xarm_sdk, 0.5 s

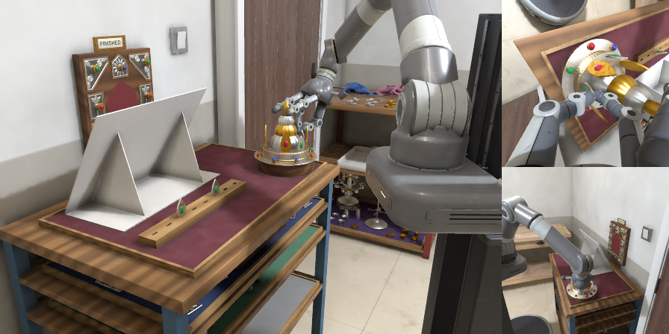R 260 -511 123, 37 34 -86, 65 57 51, 0, tips 0 3 168, 30 126 155, 0 22 180, -30 127 155. Base. Camera 409 871 486, 2 -94 -34, -100 -2 0
arm.set_servo_cartesian([260.1, -511.4, 123.3, 149.5, -0.5, 131.6])
arm.set_gripper_position(0)
arm.move_thumb(0.0, 3.4, 167.7)
arm.move_index(30.3, 126.4, 155.1)
arm.move_middle(0.0, 21.6, 179.7)
arm.move_ring(-30.3, 126.5, 155.3)
base.move(0.0, 0.0, 0.0)

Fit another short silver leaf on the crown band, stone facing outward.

arm.set_servo_cartesian([259.9, -511.4, 120.8, 149.6, -0.4, 131.5])
arm.set_gripper_position(95)
arm.move_thumb(0.0, -20.1, 178.5)
arm.move_index(30.3, 125.8, 155.2)
arm.move_middle(0.0, 25.9, 179.7)
arm.move_ring(-30.3, 126.6, 155.4)
base.move(0.2, 0.0, 0.0)
